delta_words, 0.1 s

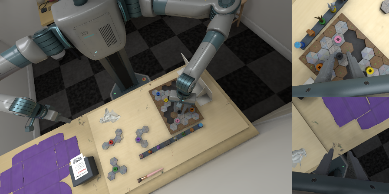R -595 723 180, 0 100 0, -97 0 25, 42. L 92 793 233, -5 98 -20, -97 0 23, 38. Base. Camera 1700, -13 91 38, 99 14 0

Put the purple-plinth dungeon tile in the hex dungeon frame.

L left 33 up 17 near 21 tipaway 1 cw 3 tipright 1 open 4 B500500500
